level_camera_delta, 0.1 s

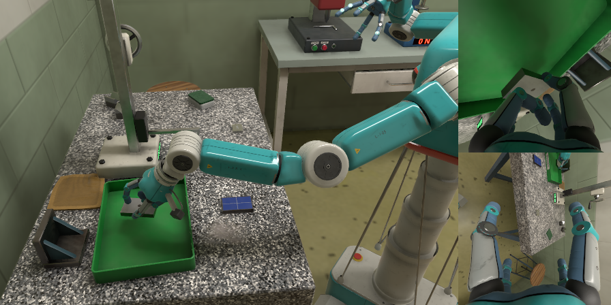R 401 370 1193, -68 63 -39, -67 -32 67, 126, tips 0 -73 123, 72 0 123, 0 72 123, -72 0 123. L -216 627 647, -57 82 9, -14 2 -99, 45, tips 0 25 127, -17 0 79, 0 -34 124, -30 0 123. Camera 696, 0 59 81, 100 1 0

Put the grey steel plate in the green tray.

R500500500 L493532491500500500485t500490497i500500500m500515496r500500500
